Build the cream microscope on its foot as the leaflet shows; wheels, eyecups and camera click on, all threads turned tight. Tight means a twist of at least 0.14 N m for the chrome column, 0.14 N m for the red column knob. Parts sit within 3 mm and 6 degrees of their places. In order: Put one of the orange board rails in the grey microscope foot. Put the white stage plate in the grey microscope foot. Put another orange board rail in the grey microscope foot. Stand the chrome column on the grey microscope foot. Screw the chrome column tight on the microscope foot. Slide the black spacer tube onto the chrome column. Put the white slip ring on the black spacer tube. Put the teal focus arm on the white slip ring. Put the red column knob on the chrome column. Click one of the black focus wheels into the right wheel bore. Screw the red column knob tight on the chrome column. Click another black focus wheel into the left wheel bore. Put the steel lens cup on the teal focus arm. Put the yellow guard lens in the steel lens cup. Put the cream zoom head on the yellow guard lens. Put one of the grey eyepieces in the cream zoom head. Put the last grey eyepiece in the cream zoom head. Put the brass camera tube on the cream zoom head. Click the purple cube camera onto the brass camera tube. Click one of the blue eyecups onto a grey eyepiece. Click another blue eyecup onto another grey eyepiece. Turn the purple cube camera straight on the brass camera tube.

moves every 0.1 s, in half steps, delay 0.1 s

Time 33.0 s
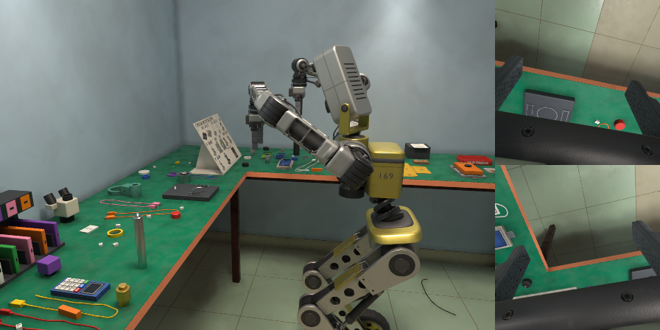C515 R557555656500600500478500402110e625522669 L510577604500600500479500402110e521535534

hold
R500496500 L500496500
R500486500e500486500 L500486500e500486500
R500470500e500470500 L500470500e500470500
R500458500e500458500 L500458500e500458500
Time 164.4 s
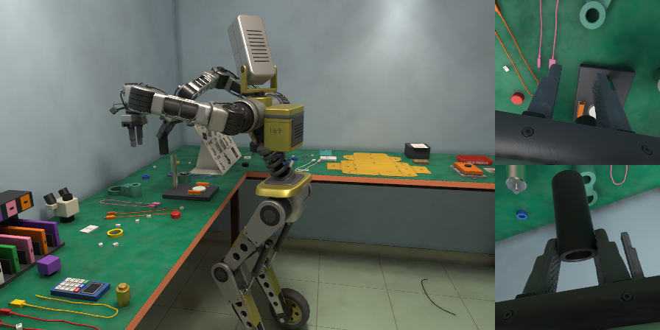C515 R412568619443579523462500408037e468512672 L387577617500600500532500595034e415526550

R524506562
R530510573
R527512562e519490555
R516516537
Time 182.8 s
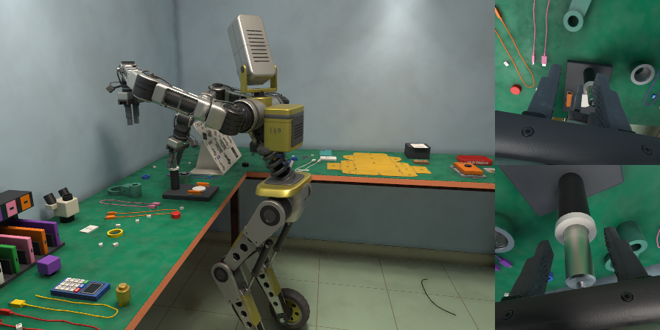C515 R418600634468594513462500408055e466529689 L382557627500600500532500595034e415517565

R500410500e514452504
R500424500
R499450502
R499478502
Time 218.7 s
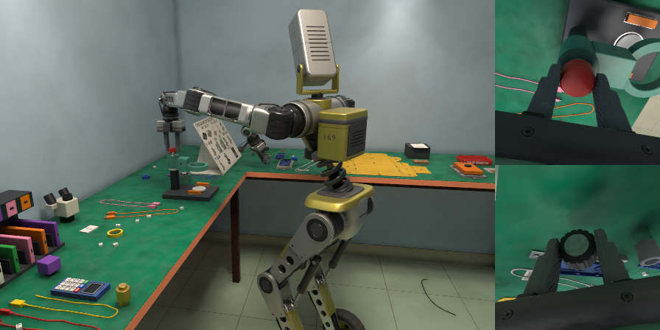C515 R525627733545586523454500589036e561552691 L419587633500600500598500478035e456530571

L498502499
L499506497
L499512497
L500512500
L500510500
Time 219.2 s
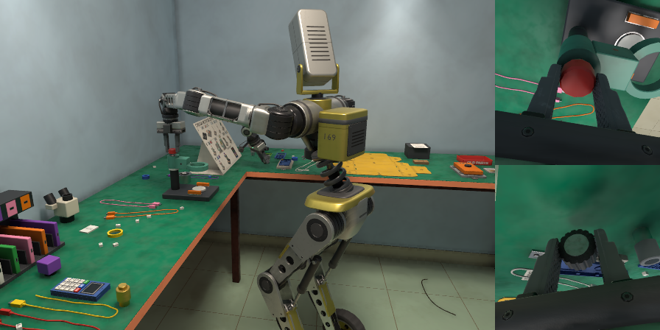C515 R525627733545586523454500589036e561552691 L419589633500600500598500478035e455531571

L500504500
hold
hold
L500502500501548498506
L500502500501598498500e499504497
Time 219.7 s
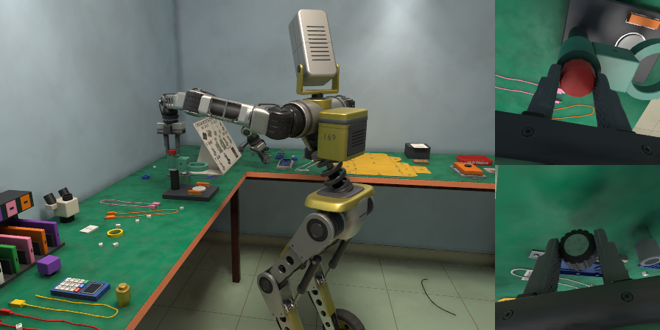C515 R525627733545586523454500589036e561552691 L419589633500600500597500474035e455532570

L500502500500618500500
L500502500500618500500
L500502500498620499500e501504503
L502502501498620499500
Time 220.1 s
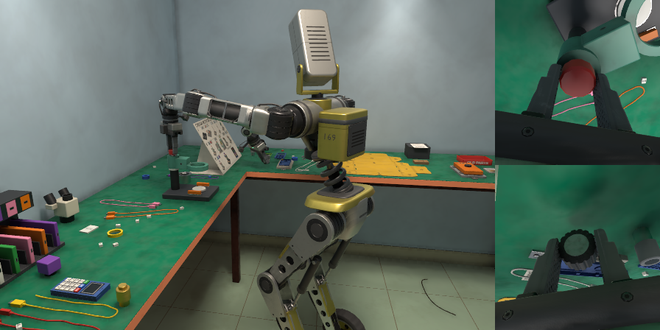C515 R525627733545586523454500589036e561552691 L419589633500600500544500410035e455533570

L502502501500620500500
L503502499500620500500e497506498
L503502499498620499500
L503502499498620499500e501502503
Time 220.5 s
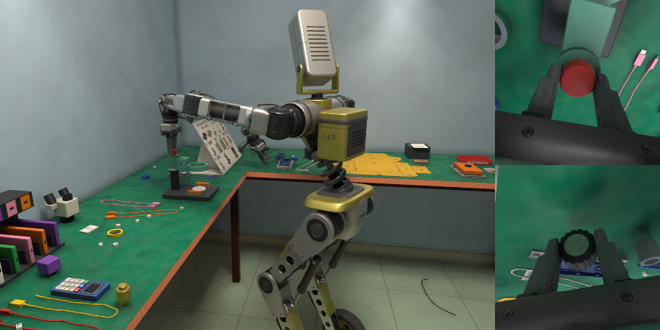C515 R525627733545586523454500589036e561552691 L419589633499600500458500409035e455534570

L503502499498620499500
L503502499498620499500
L501502498500620500500e498502499
L501502498500620500500
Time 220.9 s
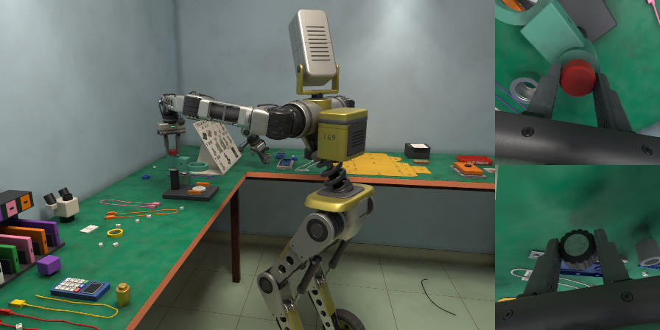C515 R525627733545586523454500589036e561552691 L419589633500600500403500475035e455534570

L501502498500620500500
L501502498500620500500
L501502498500620500500e499500502
L501502498500620500500
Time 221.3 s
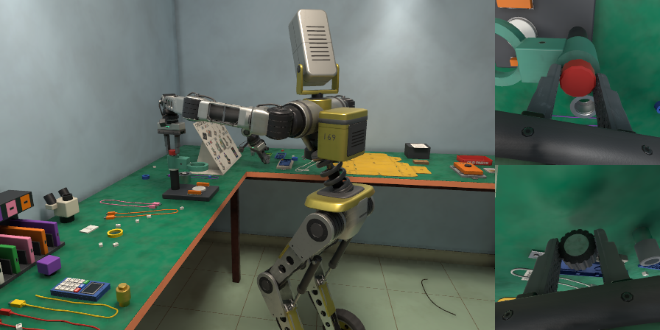C515 R525627733545586523454500589036e561552691 L420589633500600500419500559035e454535570

L501502498500620500500
L501502498500620500500
L501502498500620500500e499500497
L499502497500620500500
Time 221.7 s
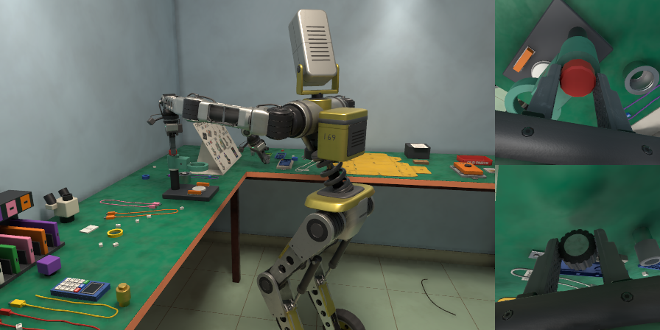C515 R525627733545586523454500589036e561552691 L420589633500600500495500600035e454536570

L498502499500620500500
L498502499500612500500
L500502500500570500500
L500502500500526500500
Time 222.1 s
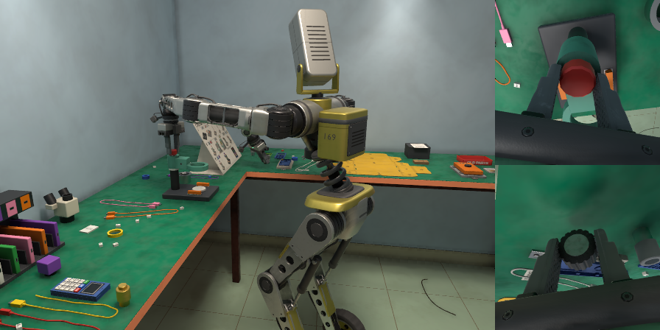C515 R525627733545586523454500589036e561552691 L420589633500600500570500572035e454537570

hold
hold
L500500500500498500510
hold
hold
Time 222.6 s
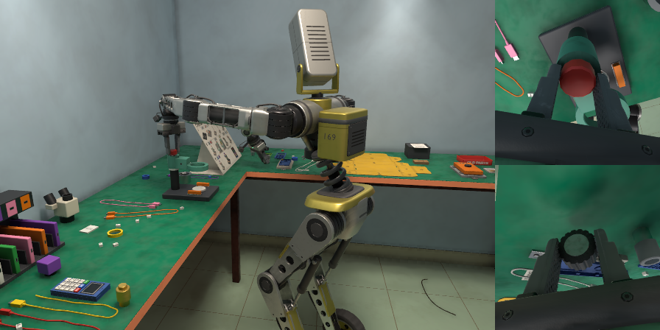C515 R525627733545586523454500589036e561552691 L420589633500600500573500568035e454537570

L500500500500492500500
L499500502500452500500e502492504
L499498502500408500500
L502498501502386501500
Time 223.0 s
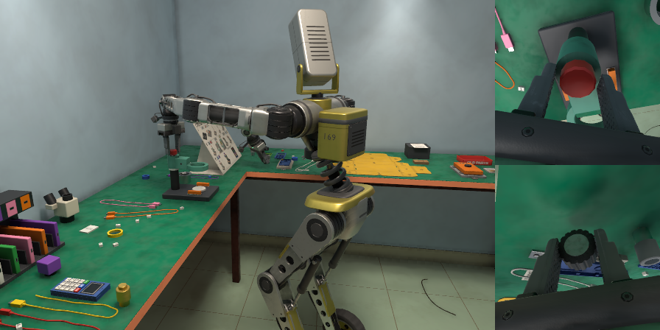C515 R525627733545586523454500589036e561552691 L419589633500600500546500589045e454536570

L503500499500384500500e500496496
L500500500500382500500
L499498502500382500500
L500500500500382500500e501494503
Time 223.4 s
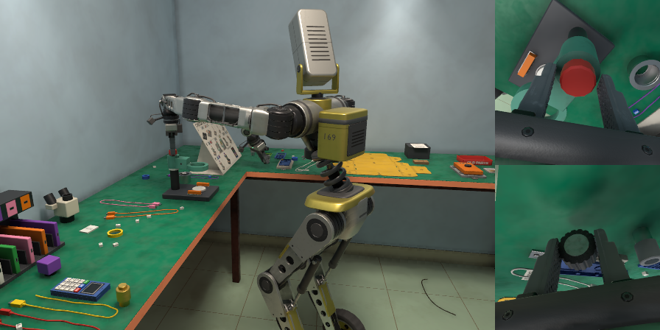C515 R525627733545586523454500589036e561552691 L420589633500600500462500592045e454536570

L500500500500384500500
L500500500500384500500
L500500500500382500500
L498502499500382500500e501492503
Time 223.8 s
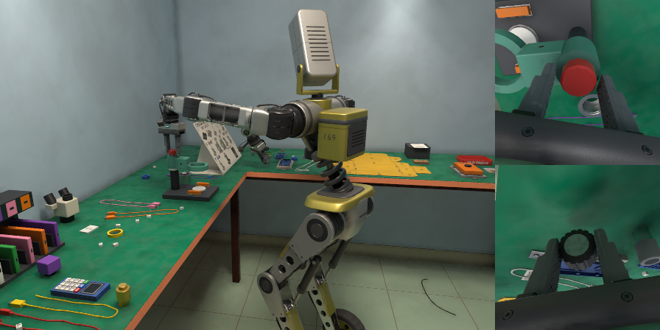C515 R525627733545586523454500589036e561552691 L420589633500600500405500531045e455535570

L500500500500382500500
L500498500500382500500
L500500500500384500500
L500500500500384500500e502494501
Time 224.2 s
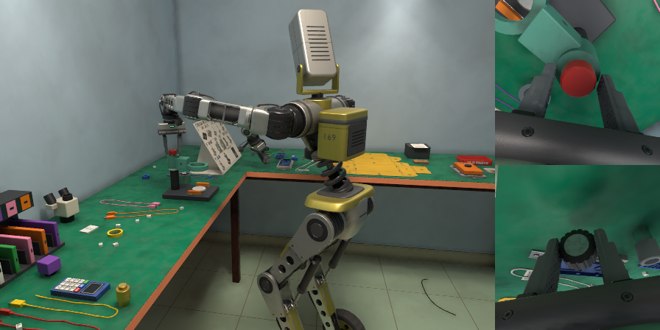C515 R525627733545586523454500589036e561552691 L419589633500600500415500447045e455534570

L501500498500382500500
L500498500500382500500
L500500500500382500500e502494501
L500502500500382500500
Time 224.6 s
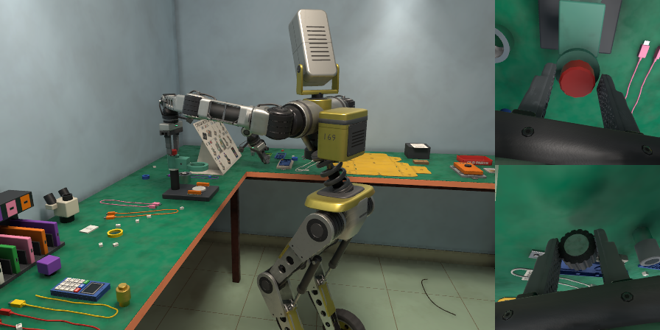C515 R525627733545586523454500589036e561552691 L419589633500600500486500401045e455533570

L502500501500384500500
L500500500500384500500e502492501
L500500500500382500500
L500500500500382500500
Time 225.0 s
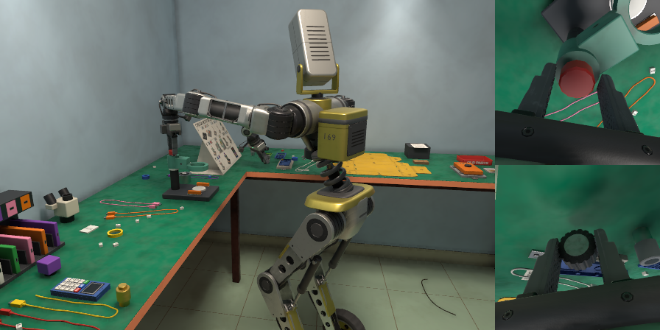C515 R525627733545586523454500589036e561552691 L420589633500600500566500425045e455532571

L500500500500390500486
L500500500500430500500e502494501
hold
hold
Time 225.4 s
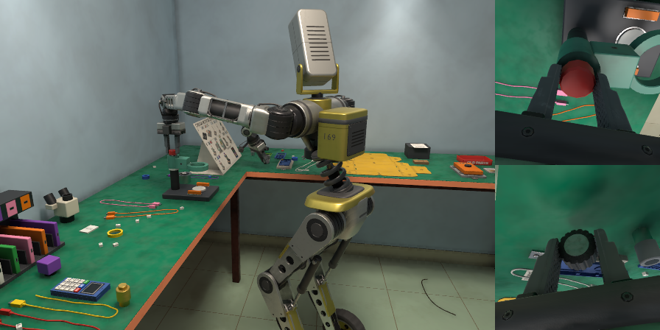C515 R525627733545586523454500589036e561552691 L419589633500600500595500469035e455531571

hold
hold
L500500500500508500500
L500500500500548500500
L502500501500592500500
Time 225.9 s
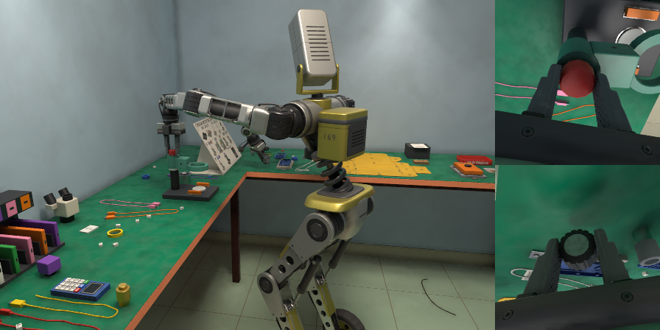C515 R525627733545586523454500589036e561552691 L419589633500600500589500455035e455532571

L500500500500614500500e500504496
L500500500500618500500
L500500500500618500500
L500500500500618500500e499502497
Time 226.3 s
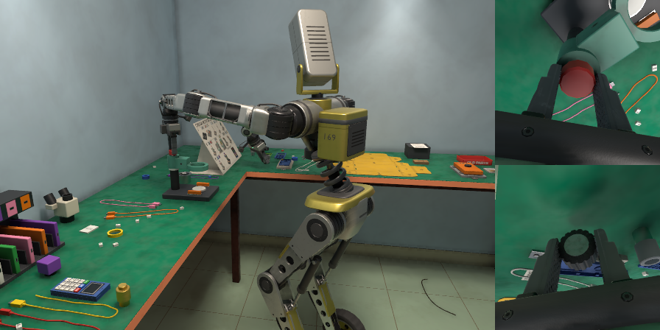C515 R525627733545586523454500589036e561552691 L419589633500600499525499403035e455533571

L502500501500618500500
L502500501501618498500
L502500501501618498500e500502496
L502500501500618500500
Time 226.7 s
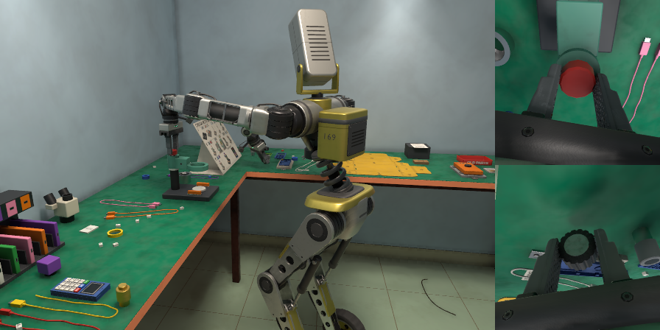C515 R525627733545586523454500589036e561552691 L419590633500600500442500419035e455534570

L502500501500618500500
L500500500501618498500
L500500500501618498500e500502496
L502500501501618498500
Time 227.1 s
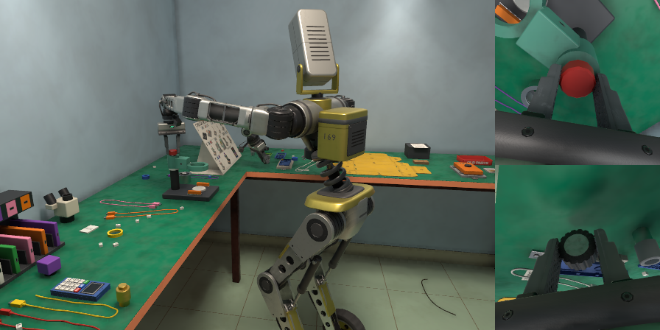C515 R525627733545586523454500589036e561552691 L419590633500600500400500492035e455535570

L502500501501618498500
L502500501500618500500e499502497
L503500499500618500500
L502500501498618499500
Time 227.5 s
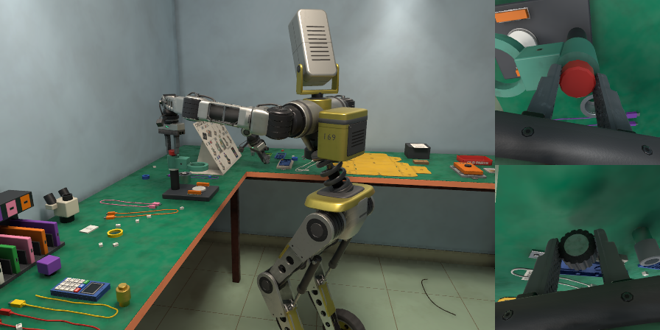C515 R525627733545586523454500589036e561552691 L419590633499600500430499571035e454535570

L502500501498618499500
L502500501501618498500e500500500
L503500499501618498500
L503500499500618500500
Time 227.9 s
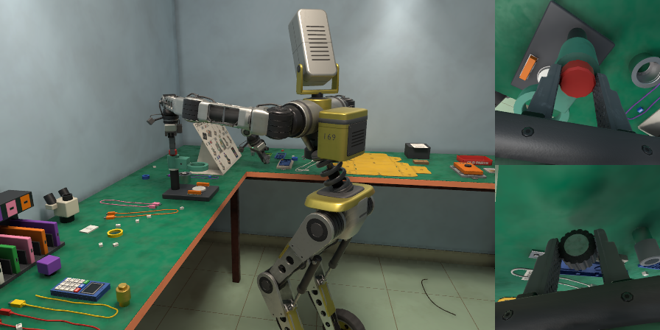C515 R525627733545586523454500589036e561552691 L419590633500600500509500600035e454536570

L502500501500618500500
L502500501498610499500e503500502
L502500501498570499500
L503500499500526500500
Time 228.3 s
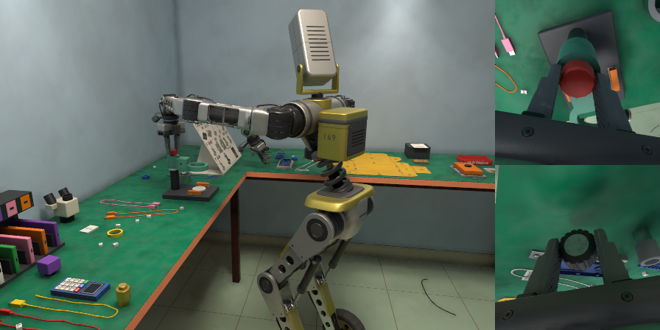C515 R525627733545586523454500589036e561552691 L419590633500600500573500568035e454537570

hold
hold
L502500501498500499510
hold
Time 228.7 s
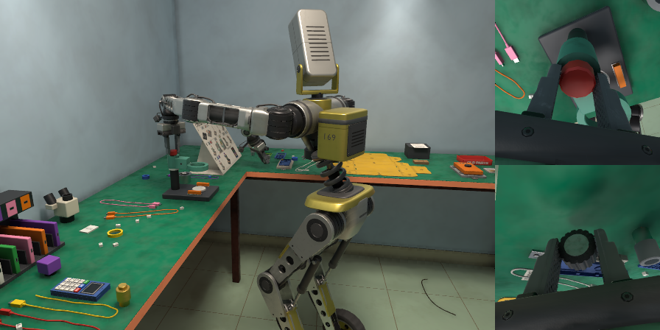C515 R525627733545586523454500589036e561552691 L420590633500600500575500566045e454537570

hold
hold
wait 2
L498500499500492500500
L498500499500452500500
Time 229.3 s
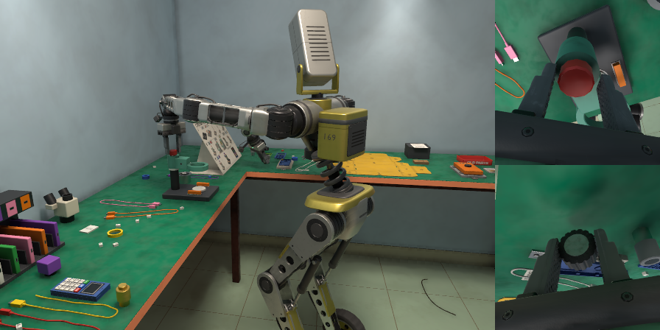C515 R525627733545586523454500589036e561552691 L420590633500600500574500567045e454537570

L500500500500408500500
L500500500500386500500e501496498
L500500500500382500500
L500500500500382500500
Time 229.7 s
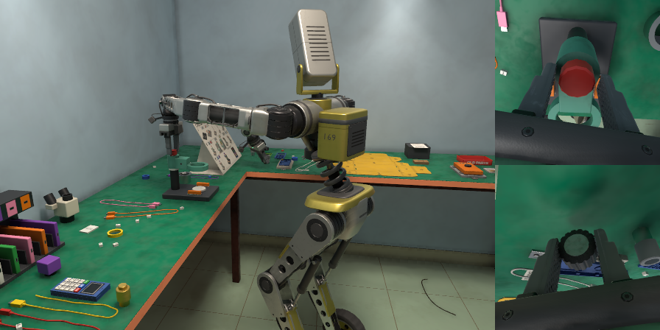C515 R525627733545586523454500589036e561552691 L419590633500600500517500599045e454536570

L500500500500382500500e501494498
L500500500500382500500
L500498500500382500500
L500500500500384500500e501494498
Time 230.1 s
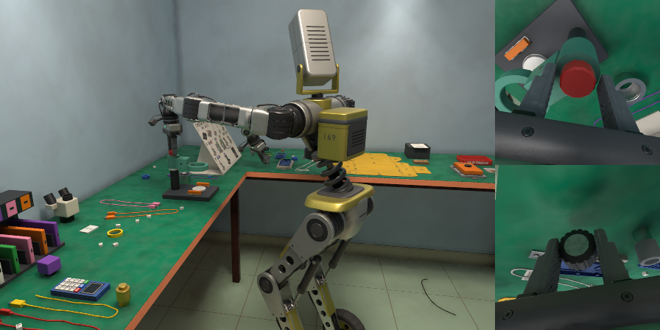C515 R525627733545586523454500589036e561552691 L420590633500600500436500576045e454536570

L500500500500384500500
L500500500500382500500
L500500500498382499500
L500500500498382499500e504492500
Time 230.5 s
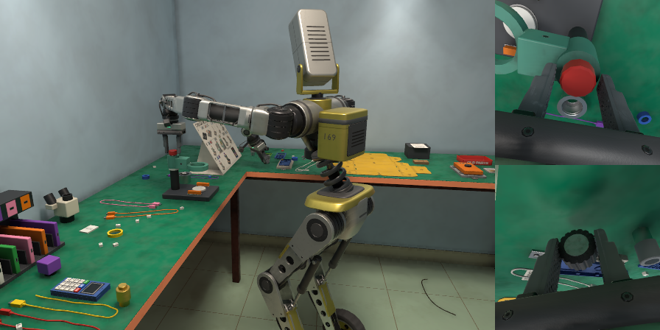C515 R525627733545586523454500589036e561552691 L419590633500600500400500500045e455535570

L502500501500382500500
L500500500500382500500
L500500500500382500500
L500500500500382500500e502492501
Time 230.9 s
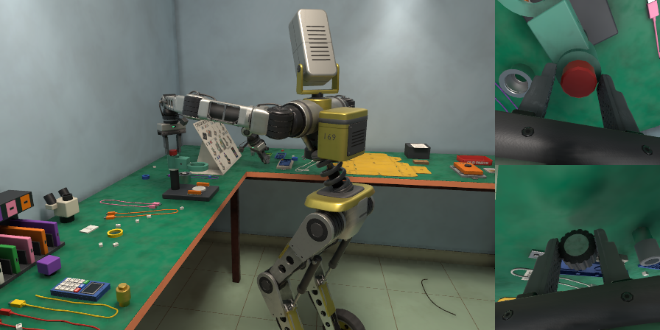C515 R525627733545586523454500589036e561552691 L419590633500600500436500424045e455534570

L501500498500382500500
L500498500500382500500
L500500500500382500500e502492501
L500502500500384500500
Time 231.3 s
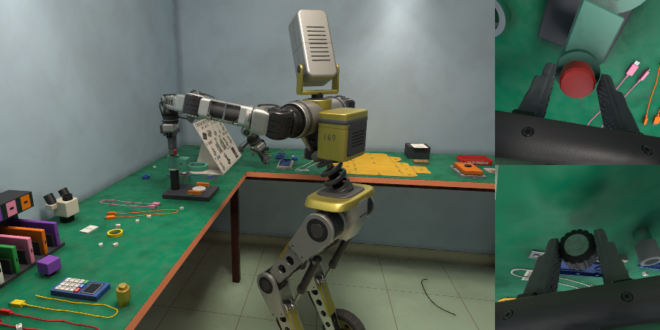C515 R525627733545586523454500589035e561552691 L420590633500600500517500401045e455533570

L500500500500384500500
L500500500500382500500
L500500500500390500487e502492501
L500500500500430500500
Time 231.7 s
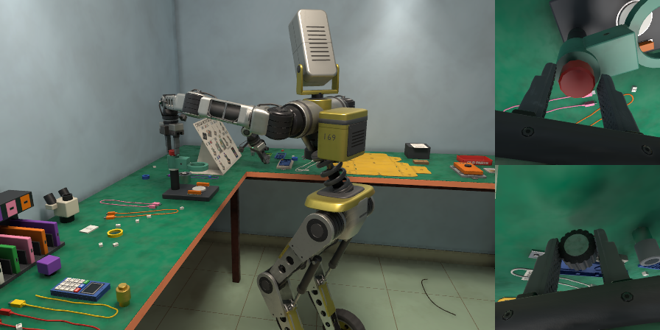C515 R525627733545586523454500589035e561552691 L420590633500600500586500449045e455532570

hold
L500498500500496500500
L500498500500500500496
hold
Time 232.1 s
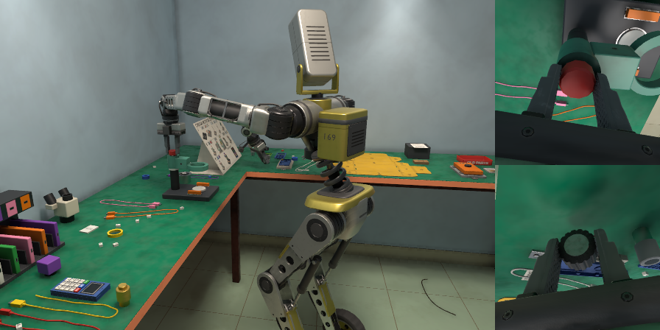C515 R525627733545586523454500589035e561552691 L419590633500600500595500468035e455532571

L500498500500508500500
L500498500500548500500
L502498501500592500500
L500498500500614500500e500502500
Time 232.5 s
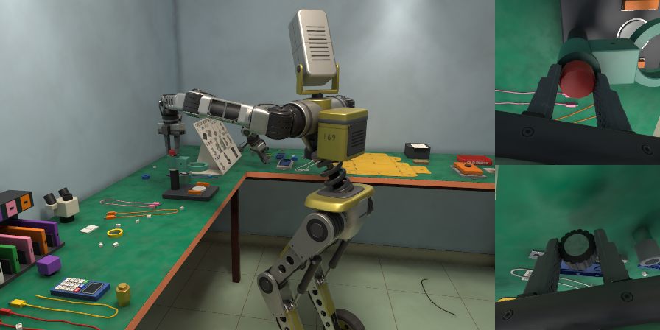C515 R525627733545586523454500589035e561552691 L419590633500600500578500438035e455532571

L500498500500618500500
L500498500500618500500
L500498500500618500500
L500498500500618500500e500500500
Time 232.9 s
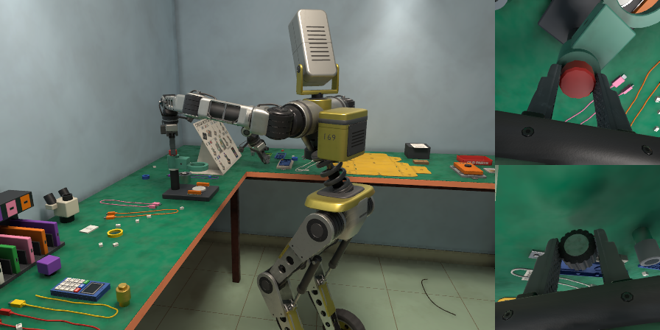C515 R525627733545586523454500589035e561552691 L419590633500600500503500400035e455534570

L500498500500618500500
L502498501500618500500
L502498501500618500500e499504497
L500498500500618500500
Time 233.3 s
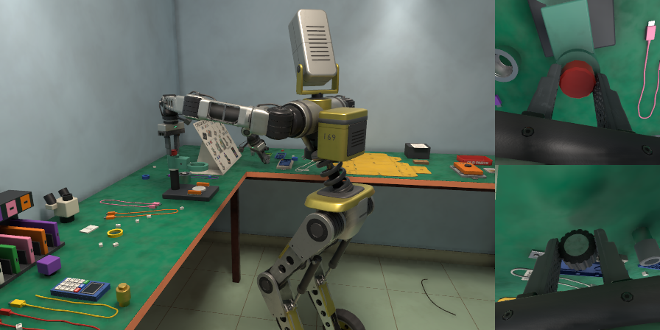C515 R525627733545586523454500589035e561552691 L419590633500600500425500434035e455534570

L500498500500618500500
L500498500500618500500e500500500
L502498501500618500500
L502498501500618500500
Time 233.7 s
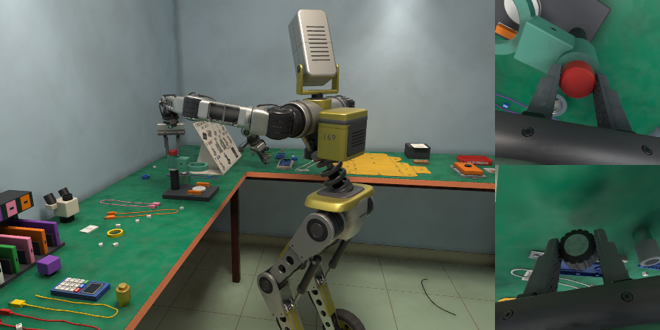C515 R525627733545586523454500589035e561552691 L419590633499600500401500514035e455535570

L502498501501618498500e499502502
L502498501500618500500
L502498501500618500500
L502498501500618500500e500500500
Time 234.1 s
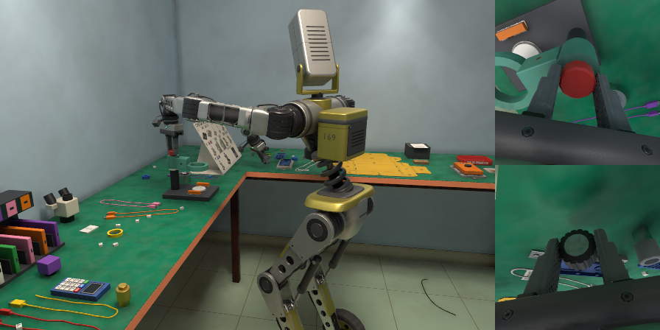C515 R525627733545586523454500589035e561552691 L419590633500600500447500585035e454536570

L502498501500620500500
L502498501500620500500
L502498501500618500500
L503498499500618500500e499500502
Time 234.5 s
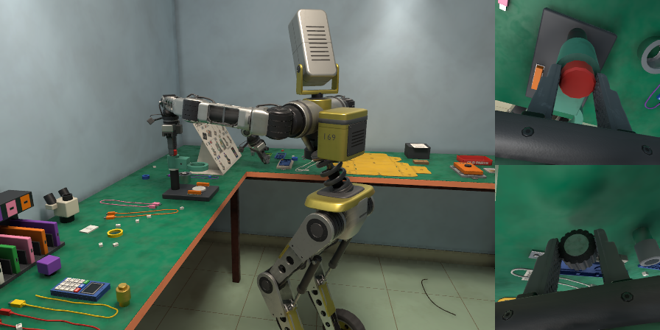C515 R525627733545586523454500589035e561552691 L419590633500600500532500595035e454537570

L503498499500610500500
L502498501500570500500
hold
L502498501500504500500
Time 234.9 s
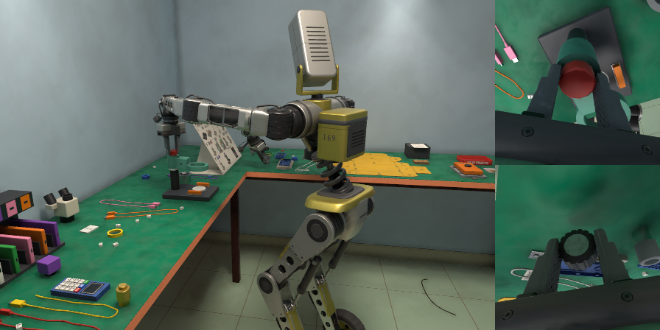C515 R525627733545586523454500589035e561552691 L419590633500600500575500566035e454537570

hold
L503498499500500500510
hold
hold
L498502499
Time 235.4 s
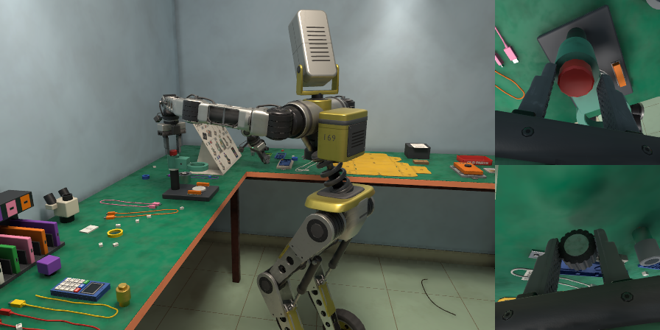C515 R526627733545586523454500589035e561552691 L420590633500600500575500566045e454537570

hold
hold
L498500499500492500500
L498500499500452500500
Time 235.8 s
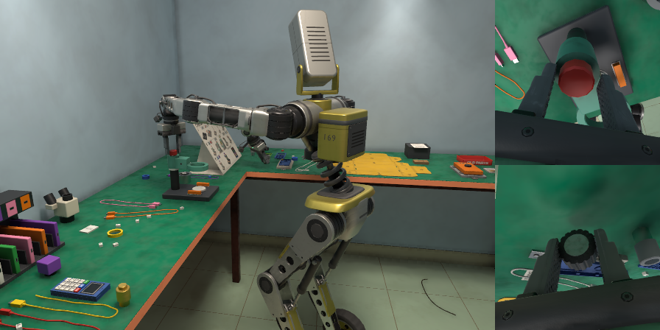C515 R525627733545586523454500589035e561552691 L420590633500600500575500566045e454537570

L500500500500408500500e500494500
L500500500500386500500
L500500500500382500500
L500502500500382500500e501496503
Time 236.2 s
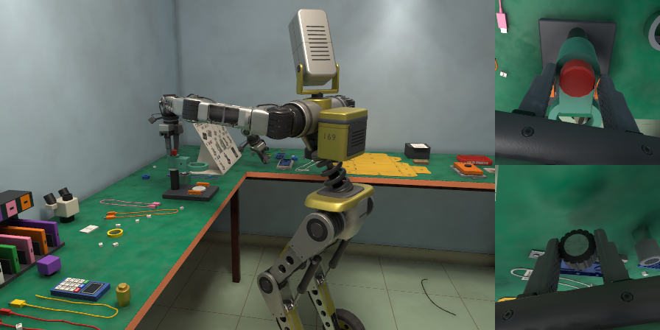C515 R525627733545586523454500589035e561552691 L420590633500600500518500598045e454537570

L500500500500382500500
L500498500500382500500
L500498500500382500500e502494501
L500500500500382500500
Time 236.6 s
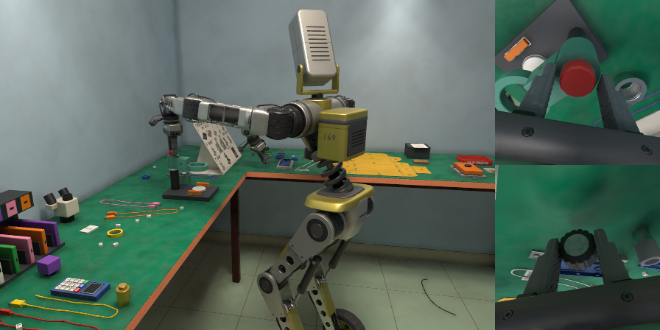C515 R525627733545586523454500589035e561552691 L420590633500600500436500577045e454536570

L500498500500382500500
L500500500500382500500e501496503
L500500500500382500500
L502500501500382500500
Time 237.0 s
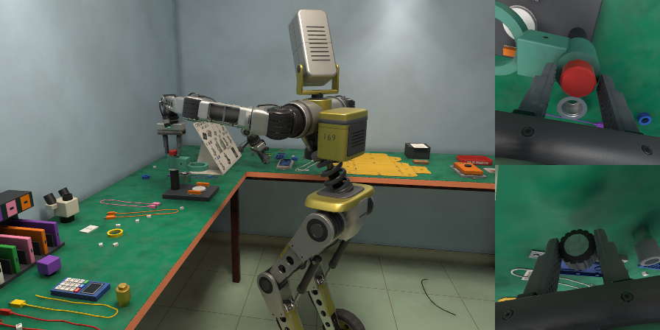C515 R525627733545586523454500589035e561552691 L419590633500600500400500501045e455535570

L501502498500382500500e500494500
L500500500500382500500
L500498500500382500500
L500500500500382500500e503494499
